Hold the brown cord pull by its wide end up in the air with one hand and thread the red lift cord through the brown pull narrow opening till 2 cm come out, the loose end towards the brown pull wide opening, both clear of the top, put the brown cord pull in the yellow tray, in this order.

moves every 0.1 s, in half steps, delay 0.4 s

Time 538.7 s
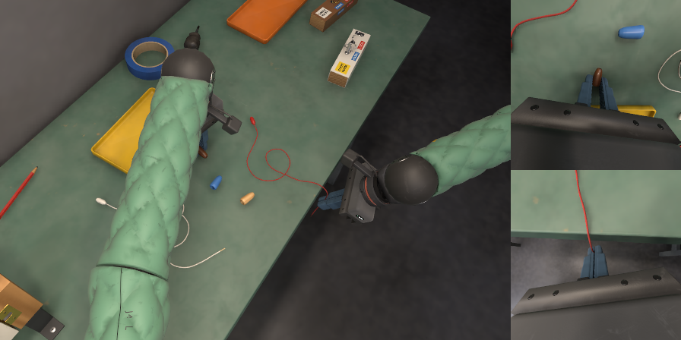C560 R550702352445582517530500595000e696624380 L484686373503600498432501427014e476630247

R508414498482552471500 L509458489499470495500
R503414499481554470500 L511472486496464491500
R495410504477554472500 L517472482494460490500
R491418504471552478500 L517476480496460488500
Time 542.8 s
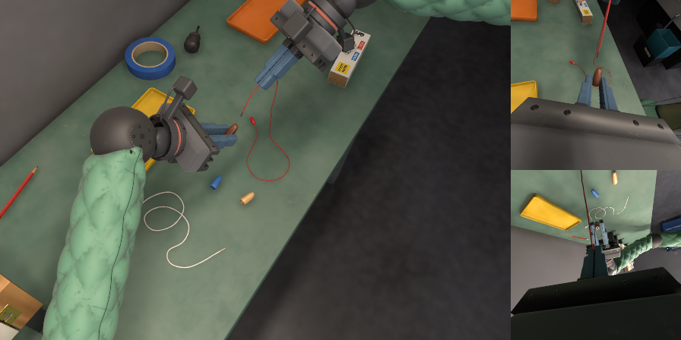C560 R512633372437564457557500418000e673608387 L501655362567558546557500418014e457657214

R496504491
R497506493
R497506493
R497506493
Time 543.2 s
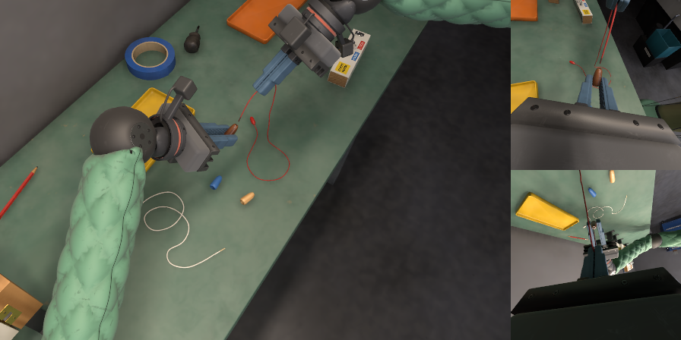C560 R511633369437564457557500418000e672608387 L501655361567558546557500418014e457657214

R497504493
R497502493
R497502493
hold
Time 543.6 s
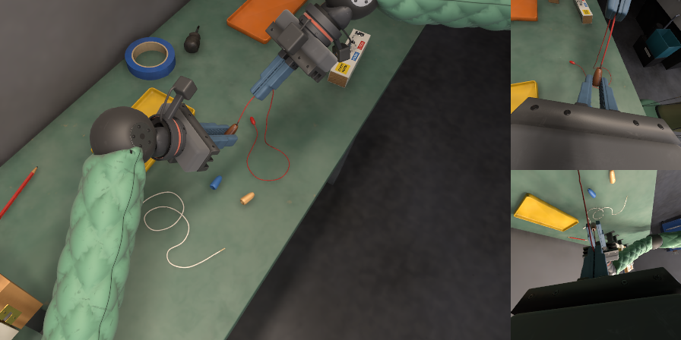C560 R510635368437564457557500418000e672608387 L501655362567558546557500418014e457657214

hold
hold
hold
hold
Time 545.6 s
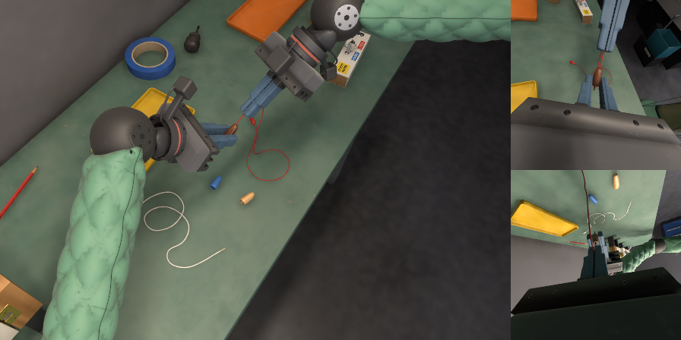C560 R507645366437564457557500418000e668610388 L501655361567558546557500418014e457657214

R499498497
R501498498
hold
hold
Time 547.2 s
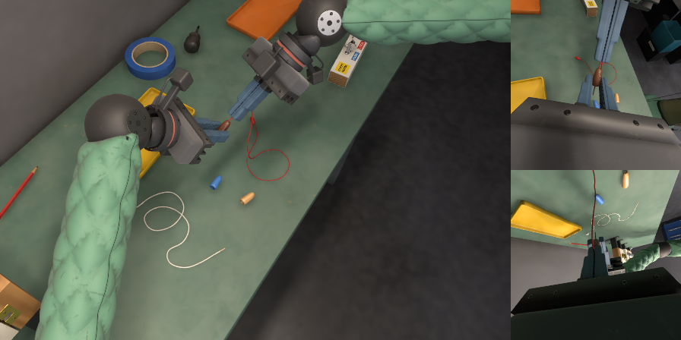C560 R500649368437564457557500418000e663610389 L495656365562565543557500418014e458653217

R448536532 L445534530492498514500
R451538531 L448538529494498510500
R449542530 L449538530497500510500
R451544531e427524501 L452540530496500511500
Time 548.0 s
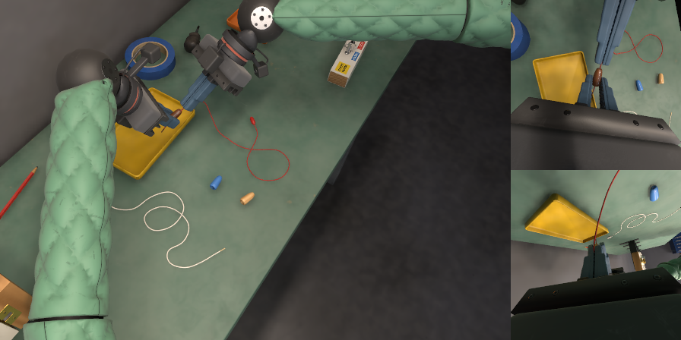C560 R477664383437564456557500418000e639613391 L471668379545584531557500418014e468637236

R487524506 L488524504
R492512502500500500513 L495514501
hold
R501498498
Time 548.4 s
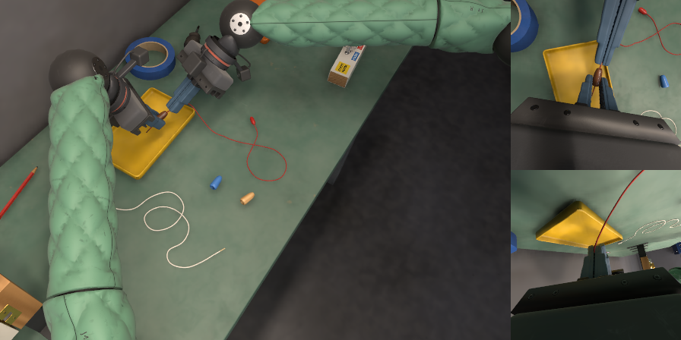C560 R470673388437564456557500418000e630616391 L464677384542586528557500418014e475637245

R501496498
R501494498
R506486501 L500498496498500503500
R515476506 L500500496496500507500
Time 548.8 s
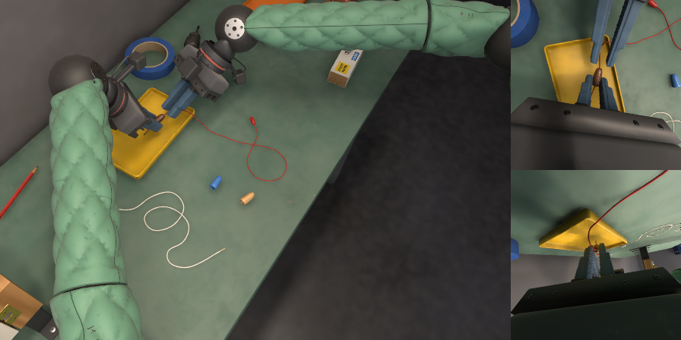C560 R468676389437564456557500418013e627618391 L462681385542586529557500418014e477638247

R533460515 L502500497492500514500
R549448520e532490501 L500502496488500521500
R568438527e544484501 L501504494483500525500
R576434529 L500506493482498526500e553472552
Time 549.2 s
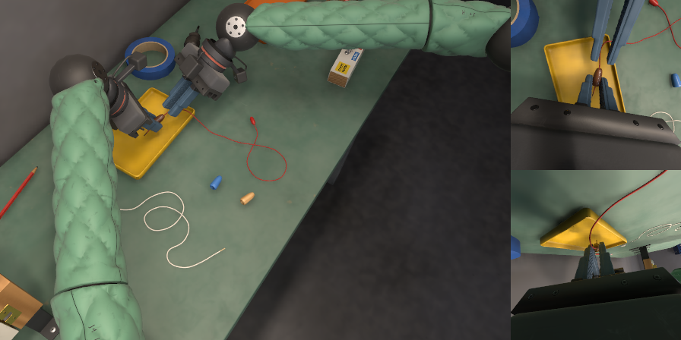C560 R469675390437564456557500418013e627618391 L462681385540587528557500418014e477638247

R565446525 L500506493482500526500
R543462514 L497504493484500527500
R521484503 L498508492483500525500
L499506495485500521500
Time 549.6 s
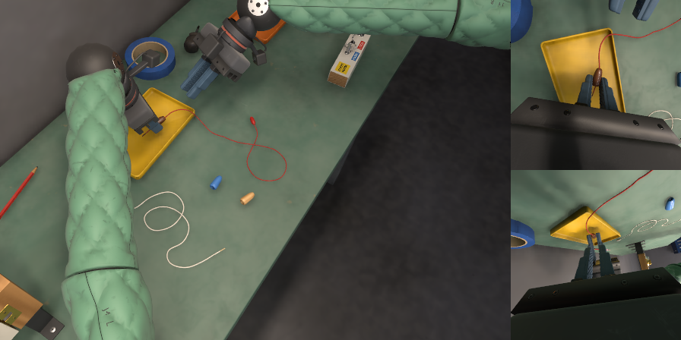C560 R480664395437564457557500418013e637615391 L462683385528594519557500418014e480634251

L501502494490500517500
L501500494494500510500
L500496493497500505500
hold
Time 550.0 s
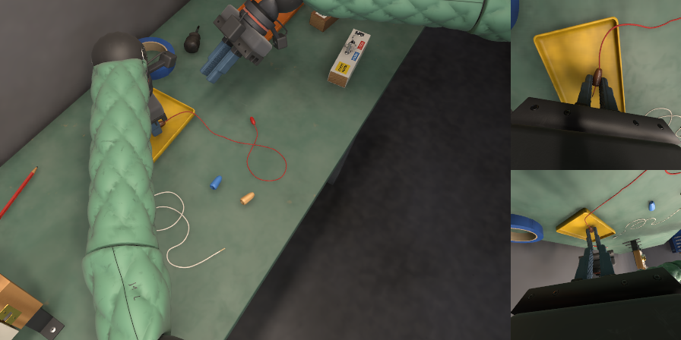C560 R488658398437564456557500418013e646613391 L461684385510599507557500418014e485629255

R501496498 L501496494
hold
hold
hold
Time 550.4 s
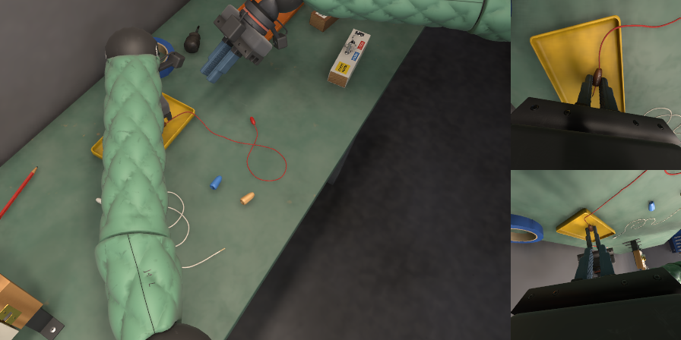C560 R488658398437564456557500418013e646613391 L461685385503600502557500418014e488628258

L503496495500500500510
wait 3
L501492494
L501484494
L500468493
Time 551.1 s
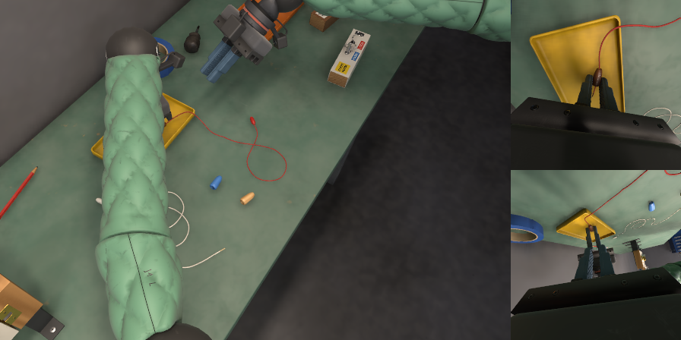C560 R488658399437564456557500418013e646613391 L461685385503600502557500418022e488628258

L498454492
L494442487
L492432481
R500496496 L488426477e515466509
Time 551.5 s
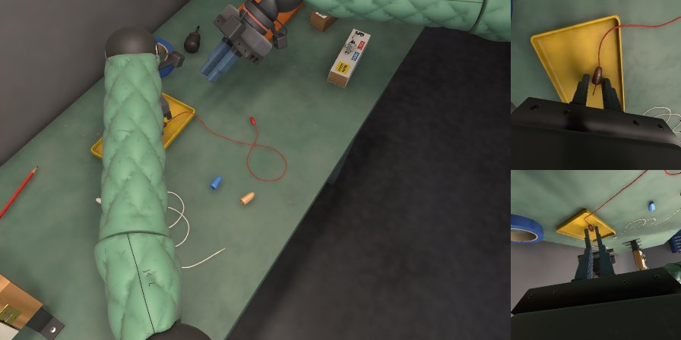C560 R488658399437564456557500418013e646613391 L461684385503600502557500418024e488627258

L488420474
L487428476
L493446480
L497468486
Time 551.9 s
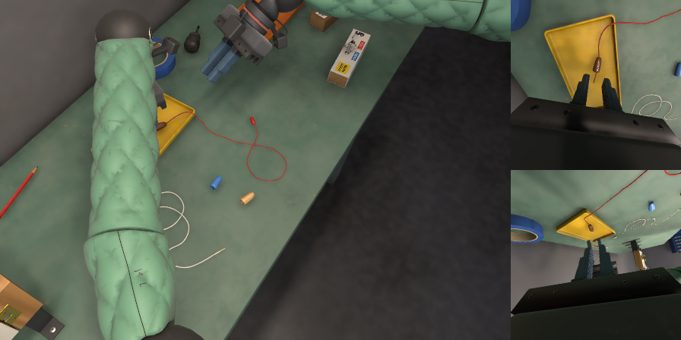C560 R488658399437564456557500418013e646613391 L459673383503600502557500418024e486622256

hold
hold
hold
hold
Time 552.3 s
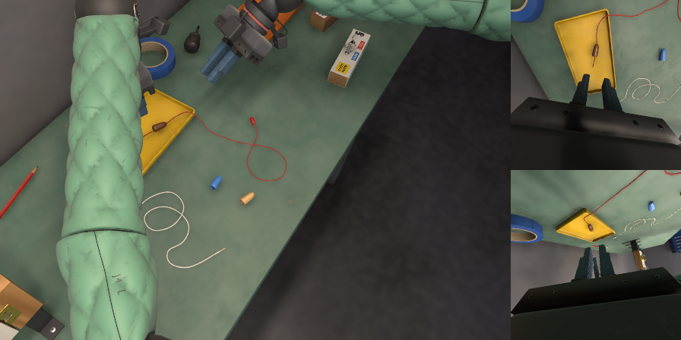C560 R488658398437564456557500418013e646613391 L457659379503600502557500418024e483614253

hold
L501496494
hold
hold
hold
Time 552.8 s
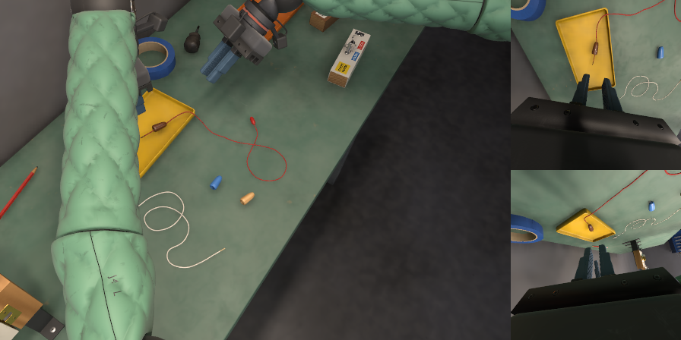C560 R488658398437564456557500418013e646613391 L456658378503600502557500418024e482613252

hold
hold
hold
hold
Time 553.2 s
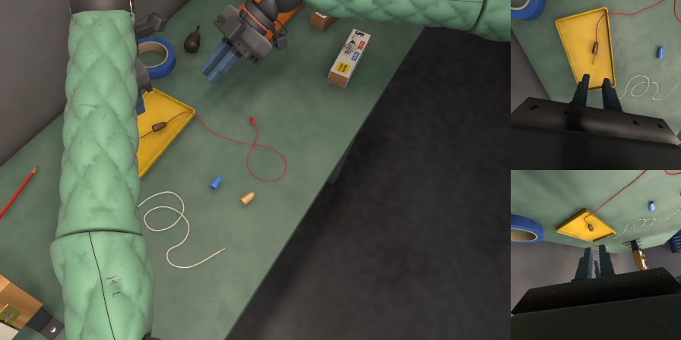C560 R488658398437564456557500418013e646613391 L456658378503600502557500418024e482613252

hold
hold
hold
hold
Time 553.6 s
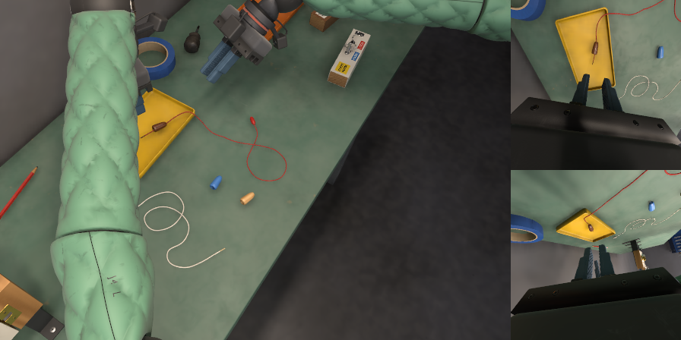C560 R488658399437564456557500418013e646613391 L456658378503600502557500418024e482613252

done
